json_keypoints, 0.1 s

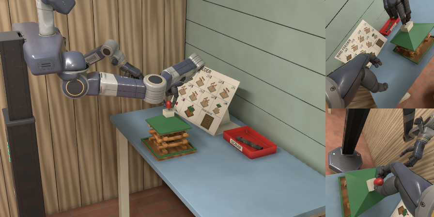R 536 -80 228, 0 1 -100, -72 69 0, 18, tips 15 30 125, 24 63 125, 5 64 126, -10 43 56, -22 42 51. L 456 163 227, 0 0 -100, -94 35 0, 60, tips 15 -9 124, 24 -84 126, 6 -85 126, -10 -40 66, -21 -39 59. Base. Camera -254 -1771 1021, 38 84 -40, 91 -41 1
{"right": {"points": [536.4, -80.6, 347.8, 550.1, -93.2, 227.7, 522.4, -66.7, 227.9], "thumb": [15.3, 30.1, 124.6], "index": [23.5, 62.6, 124.8], "middle": [5.5, 64.4, 125.6], "ring": [-10.4, 43.3, 55.6], "little": [-22.0, 41.9, 51.0]}, "left": {"points": [455.8, 163.3, 346.5, 418.6, 177.0, 226.4, 493.7, 149.3, 226.6], "thumb": [14.9, -9.3, 124.3], "index": [24.0, -84.1, 125.6], "middle": [6.2, -84.6, 125.7], "ring": [-9.7, -40.1, 66.0], "little": [-21.1, -39.1, 59.2]}, "base": [0.0, 0.0, 0.000]}

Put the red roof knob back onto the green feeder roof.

{"right": {"points": [536.1, -80.9, 343.2, 544.5, -88.5, 223.1, 527.5, -72.1, 223.2], "thumb": [16.0, 48.8, 118.8], "index": [22.3, 55.8, 122.6], "middle": [5.4, 54.2, 121.5], "ring": [-10.6, 43.0, 55.5], "little": [-21.4, 41.3, 51.2]}, "left": {"thumb": [15.0, -8.6, 124.3], "index": [24.0, -84.3, 125.6], "middle": [6.1, -85.1, 125.7], "ring": [-9.7, -40.2, 66.0], "little": [-21.3, -39.6, 58.9]}, "base": [-0.1, 0.0, 0.000]}
